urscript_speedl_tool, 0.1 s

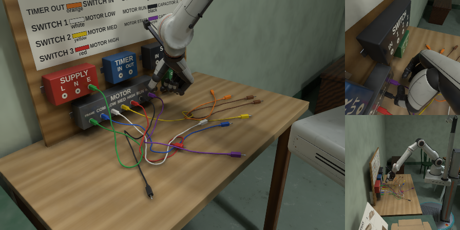R -69 422 951, -54 83 11, 61 30 74, 10, tips 24 44 154, 25 90 156, 9 62 105, -14 57 94, -30 55 85. Base. Camera 497, -2 48 88, 100 4 0

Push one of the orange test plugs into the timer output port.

speedl(in_tool([-0.016, 0.070, -0.042, -0.20, 0.02, 0.19]), a=5)
rq_move(237)
set_thumb([0.000, 0.000, 0.000])
set_index([0.000, 0.000, 0.000])
set_middle([0.000, 0.000, 0.000])
set_ring([0.000, 0.000, 0.000])
set_little([0.000, 0.000, 0.000])
set_base([0.000, 0.000, 0.00])
